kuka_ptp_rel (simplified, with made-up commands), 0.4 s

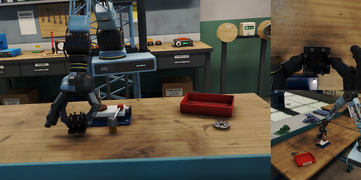R joints 15 30 2 119 -11 12 96, 696 -166 53, 32 -10 -94, -19 -98 5, 40, tips 0 -33 175, 30 95 177, 0 30 178, -30 99 175. Torso joints 492. Base. Camera 1552 -54 410, -95 11 -29, 13 99 -6

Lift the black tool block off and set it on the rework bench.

PTP_REL {A1 -0.65, A2 2.48, A3 -0.87, A4 -0.24, A5 0.12, A6 -2.21, A7 0.01}
GRIP(25.4)
SET_thumb({thumb_x 0.0, thumb_y -20.9, thumb_z 8.9})
SET_middle({middle_x 0.0, middle_y 30.7, middle_z 17.4})
